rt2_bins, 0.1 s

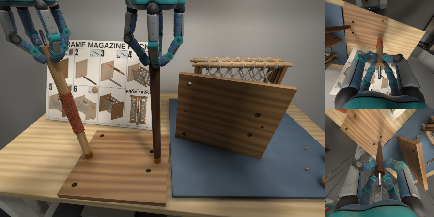R 433 -92 297, 0 0 -100, -34 -94 0, 13, tips 0 -18 123, 17 0 123, 0 9 122, -9 0 123. L 507 93 300, 0 0 -100, -64 77 0, 14, tips 0 13 124, 14 0 123, 0 -14 123, -14 0 123. Base. Head -16 34. Camera 161 -25 382, 80 -23 -56, -28 -96 0

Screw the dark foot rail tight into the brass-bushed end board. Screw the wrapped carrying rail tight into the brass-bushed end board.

0 128 128 128 129 128 135 226 128 125 129 131 128 129 128 131 129 125 128 129 128 128 128 128 128 130 224 128 131 129 131 128 129 128 125 129 125 128 129 128 128 128 128 128
